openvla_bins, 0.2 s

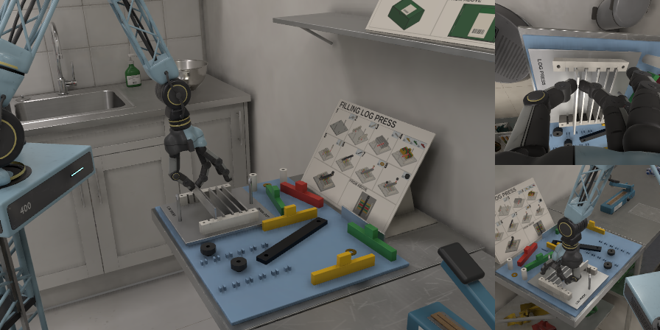R -156 51 1478, 16 90 41, 90 -31 32, 0, tips 0 -11 175, 30 95 176, 0 10 177, -30 94 176. Camera 1489, -4 -93 -37

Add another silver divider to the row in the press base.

128 130 129 126 128 128 0 128 128 128 128 128 128 128 128 128 128 128 128
